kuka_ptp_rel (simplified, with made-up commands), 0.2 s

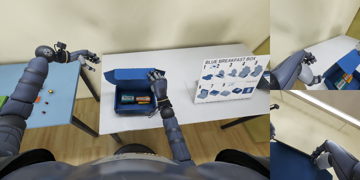R joints -12 -2 -9 98 -22 33 24, 513 -79 233, 91 37 -17, 18 1 98, 0, tips 16 41 123, 22 54 127, 5 57 127, -13 58 125, -28 49 109. L joints 29 42 -19 88 83 -65 11, 573 223 253, -15 -65 -74, -97 24 0, 50, tips 15 -14 124, 20 -79 125, 4 -80 125, -13 -80 122, -27 -82 109. Torso joints 809. Base. Head 0 58. Camera 113 0 726, 53 0 -85, 0 -100 0

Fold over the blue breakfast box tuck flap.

R: PTP_REL {A1 0.94, A2 0.10, A3 -0.07, A4 -3.14, A5 2.81, A6 4.43, A7 -3.17}
R: SET_thumb({thumb_x -1.1, thumb_y -3.1, thumb_z 2.9})
R: SET_index({index_x 0.4, index_y 3.1, index_z 2.0})
R: SET_middle({middle_x -0.1, middle_y 2.5, middle_z 1.4})
R: SET_ring({ring_x -0.5, ring_y 2.7, ring_z 0.4})
L: PTP_REL {A1 -0.24, A2 0.12, A3 0.10, A4 0.32, A5 0.01, A6 0.09, A7 0.08}
L: GRIP(50.5)
